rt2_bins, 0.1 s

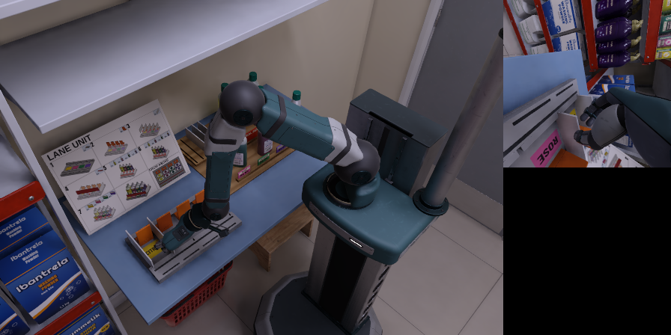R 437 -344 942, -4 -64 -77, 99 5 -9, 19, tips 16 30 124, 21 64 125, 4 64 125. Base. Camera 753 349 2022, -48 -50 -72, -73 69 1

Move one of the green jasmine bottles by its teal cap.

0 128 128 128 128 128 128 204 128 128 128 128 128 128 128 128 128 128 128 128
